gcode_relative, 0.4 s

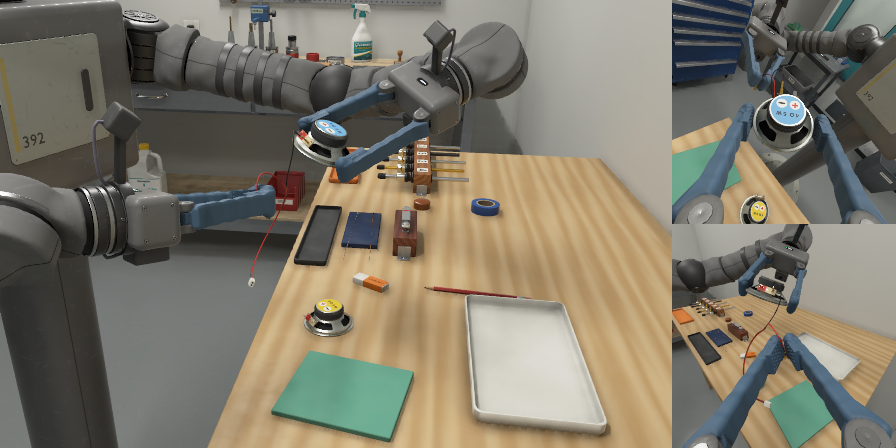R 509 -93 271, 41 91 -12, 91 -38 17, 1. L 532 26 306, -58 -73 -35, -81 49 31, 75. Camera 863 -628 516, -40 83 -39, 90 44 1

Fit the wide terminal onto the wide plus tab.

T1 G91 G1 X21.7 Y50.6 Z34.6 A13.6 B-2.2 C0.2 S0.2
T2 G91 G1 X35.9 Y17.0 Z-16.3 A-9.4 B-9.7 C5.5 S65.6
